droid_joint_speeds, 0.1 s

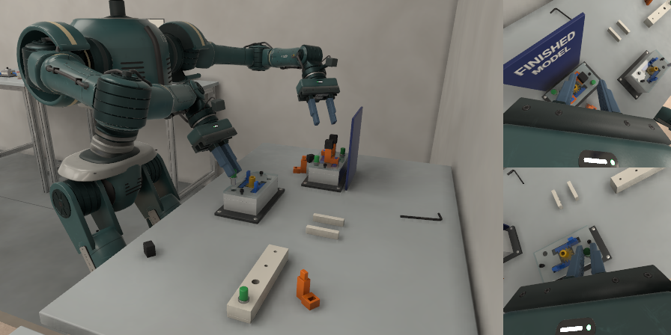R joints 84 18 -102 127 -139 102 116, 398 -40 103, 65 -9 -76, -13 -99 0, 13. L joints 68 72 -65 109 -87 57 -13, 507 267 172, 45 -46 -76, -72 -70 -1, 40. Torso joints 411. Base. Camera 869 -778 438, -46 81 -35, 87 50 1

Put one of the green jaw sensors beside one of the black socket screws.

[0.15, -0.03, -0.09, 0.01, 0.11, -0.08, 0.09, 1.00, 0.02, 0.00, 0.01, 0.00, 0.01, 0.02, 0.00, 0.64, -0.010, 0.000, 0.000, 0.00]
